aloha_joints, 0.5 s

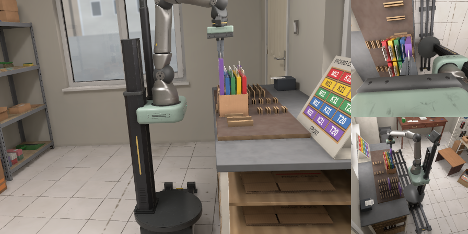R joints 12 2 -30 103 1 76 47, 346 -266 1152, 0 0 -100, -100 -1 0, 1. Torso joints 497. Base. Camera 317 -1680 1251, -13 96 -25, 99 12 -7
[0.205, 0.028, -0.521, 1.793, 0.012, 1.327, 0.828, 0.01, 0.497, 0.000, 0.000, 0.000]

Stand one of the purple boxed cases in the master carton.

[0.219, 0.081, -0.522, 1.950, 0.042, 1.124, 0.799, 0.00, 0.497, 0.000, 0.000, 0.000]
